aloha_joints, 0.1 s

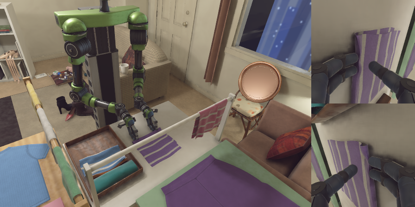R joints -33 -17 106 -88 -35 -89, 517 -77 29, 74 0 -67, -67 3 -74, 17, tips 0 -18 145, 12 17 146, -12 17 146. L joints -32 -18 107 -88 -32 -92, 517 81 30, 74 0 -67, 67 0 74, 17, tips 0 18 145, 12 -17 146, -12 -17 146. Torso joints 551. Base. Camera 1307 -562 1004, -63 50 -59, 60 80 5
[-0.563, -0.309, 1.864, -1.528, -0.565, -1.600, 0.14, 0.000, 0.018, 0.145, 0.012, -0.017, 0.146, -0.012, -0.017, 0.146, -0.581, -0.302, 1.855, -1.541, -0.604, -1.559, 0.14, 0.000, -0.018, 0.145, 0.012, 0.017, 0.146, -0.012, 0.017, 0.146, 0.551, 0.000, 0.000, 0.000]

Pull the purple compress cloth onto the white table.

[-0.562, -0.309, 1.864, -1.528, -0.565, -1.600, 0.18, 0.000, 0.020, 0.145, 0.012, -0.020, 0.146, -0.012, -0.019, 0.146, -0.581, -0.302, 1.855, -1.541, -0.604, -1.559, 0.17, 0.000, -0.020, 0.146, 0.012, 0.020, 0.146, -0.012, 0.019, 0.146, 0.551, 0.000, 0.000, 0.000]
